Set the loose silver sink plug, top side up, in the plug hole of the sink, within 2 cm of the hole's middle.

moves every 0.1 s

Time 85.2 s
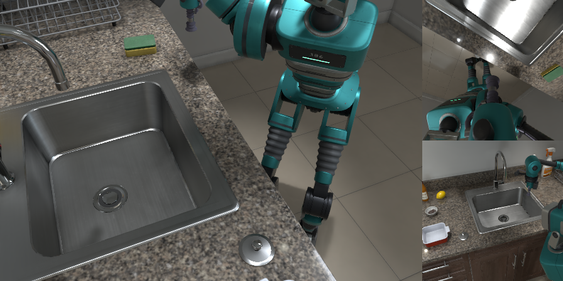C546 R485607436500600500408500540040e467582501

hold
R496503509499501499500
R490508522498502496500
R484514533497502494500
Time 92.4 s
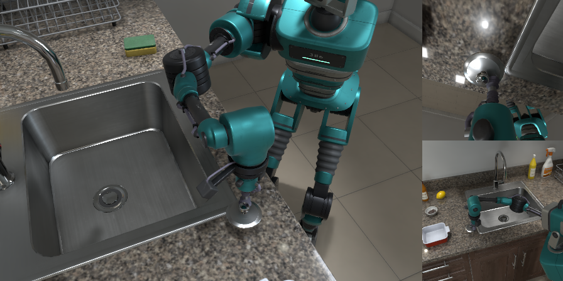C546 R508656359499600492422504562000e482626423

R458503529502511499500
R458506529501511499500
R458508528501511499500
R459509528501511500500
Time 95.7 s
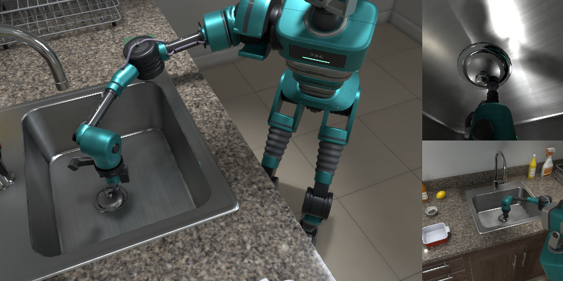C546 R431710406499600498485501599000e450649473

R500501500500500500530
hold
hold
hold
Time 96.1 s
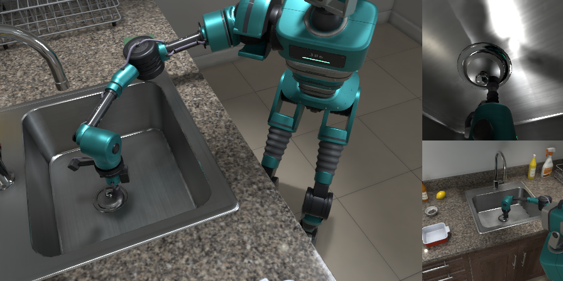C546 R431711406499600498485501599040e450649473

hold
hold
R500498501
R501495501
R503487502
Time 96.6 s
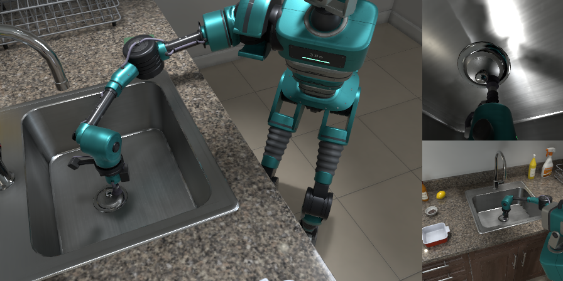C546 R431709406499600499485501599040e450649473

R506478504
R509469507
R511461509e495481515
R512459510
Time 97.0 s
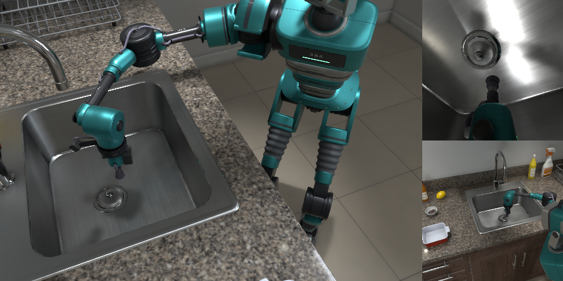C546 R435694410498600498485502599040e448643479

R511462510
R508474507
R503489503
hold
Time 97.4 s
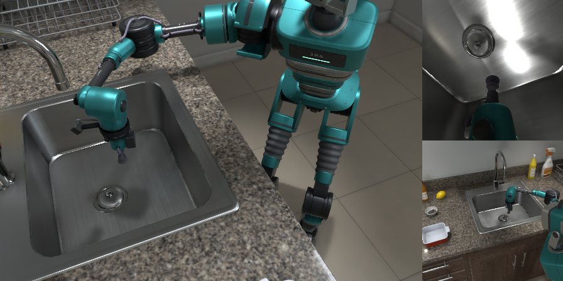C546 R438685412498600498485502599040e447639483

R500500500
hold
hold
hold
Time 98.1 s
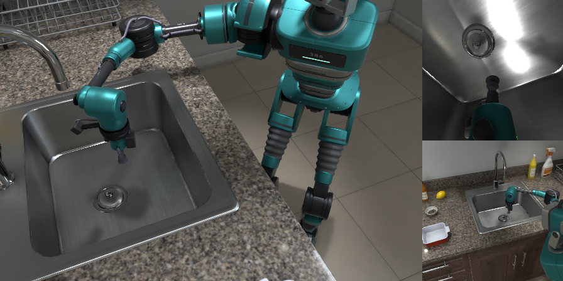C546 R438685412499600498485501599040e447639483

done
